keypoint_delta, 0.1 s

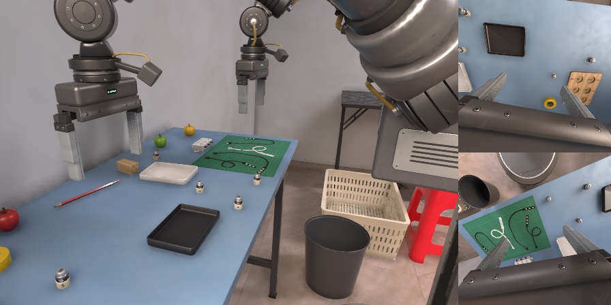R 64 170 836, 0 100 0, -45 0 -89, 110. L -190 178 454, 0 100 0, -45 0 -89, 110. Base. Camera 370, 0 35 94, 100 0 0

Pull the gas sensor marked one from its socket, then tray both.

R500500500 L500500500 B549500509
